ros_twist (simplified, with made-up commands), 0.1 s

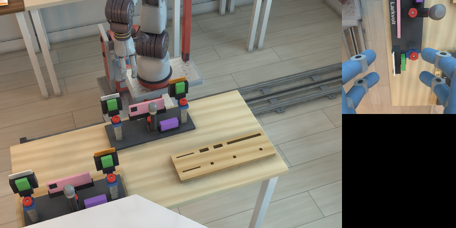R 578 -185 326, 0 0 -100, 100 -3 0, 60, tips 18 -38 146, 18 38 147, -18 38 147, -18 -38 147. Base. Camera 1684 -419 1311, -63 23 -74, 35 94 0

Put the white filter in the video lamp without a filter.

finished: true
